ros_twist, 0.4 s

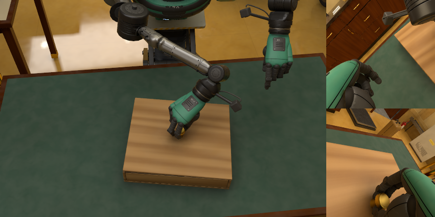R 652 -13 79, -4 -16 -99, 59 -80 11, 9, tips 15 37 123, 25 61 125, 7 60 124, -10 43 56, -22 42 51. L 543 253 195, -1 1 -100, -99 14 1, 38, tips 15 -10 124, 15 -83 125, 6 -43 74, -10 -41 66, -21 -39 60. Base. Camera 1313 -102 1008, -63 3 -78, 5 100 0

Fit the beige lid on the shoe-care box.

right_twist: {linear: {x: 0.000, y: -0.002, z: -0.012}, angular: {x: 0.06, y: 0.05, z: 0.02}}
right_gripper: {position: 0.000}
right_thumb: {thumb_x: 0.000, thumb_y: 0.000, thumb_z: 0.000}
right_index: {index_x: 0.000, index_y: 0.000, index_z: 0.000}
right_middle: {middle_x: 0.000, middle_y: 0.000, middle_z: 0.000}
right_ring: {ring_x: 0.000, ring_y: 0.000, ring_z: 0.000}
right_little: {little_x: 0.000, little_y: 0.000, little_z: 0.000}
left_twist: {linear: {x: 0.000, y: 0.000, z: 0.000}, angular: {x: 0.00, y: 0.00, z: 0.00}}
left_gripper: {position: 0.038}
left_thumb: {thumb_x: 0.000, thumb_y: 0.000, thumb_z: 0.000}
left_index: {index_x: 0.000, index_y: 0.000, index_z: 0.000}
left_middle: {middle_x: 0.000, middle_y: 0.000, middle_z: 0.000}
left_ring: {ring_x: 0.000, ring_y: 0.000, ring_z: 0.000}
left_little: {little_x: 0.000, little_y: 0.000, little_z: 0.000}
cmd_vel: {linear: {x: 0.000, y: 0.000}, angular: {z: 0.000}}
